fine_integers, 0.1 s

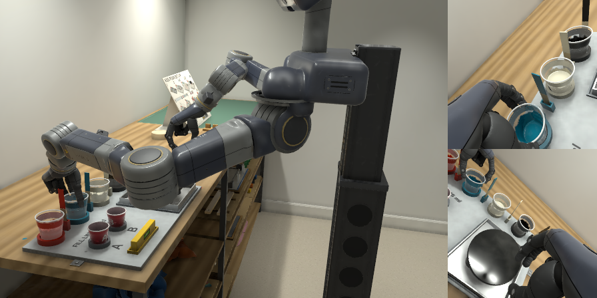R 396 -78 172, 0 0 -100, 99 11 0, 33, tips 15 23 125, 24 71 126, 7 70 125, -10 40 66, -21 39 59. L 611 166 76, -13 -19 -97, -82 58 0, 51, tips 15 -13 124, 23 -80 125, 6 -79 125, -10 -43 56, -22 -42 51. Base. Camera 6 1075 538, 21 -93 -29, -97 -23 4
39551,-7807,17194,20928,23411,73,3260,1505,2299,12475,2403,7080,12580,652,7039,12527,-955,4025,6575,-2144,3883,5939,61123,16650,7572,13506,-25995,1557,5115,1506,-1333,12445,2347,-7972,12519,608,-7925,12541,-974,-4256,5587,-2202,-4164,5087,0,0,0

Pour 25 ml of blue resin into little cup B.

39554,-7794,17187,20929,23412,76,3314,1494,2288,12476,2401,7085,12578,648,7017,12519,-958,4017,6577,-2126,3885,5945,61122,16662,7387,13506,-25992,1558,3633,1529,-2505,12339,2294,-7413,12462,602,-7372,12444,-988,-4204,5638,-2142,-4088,5145,0,3,2
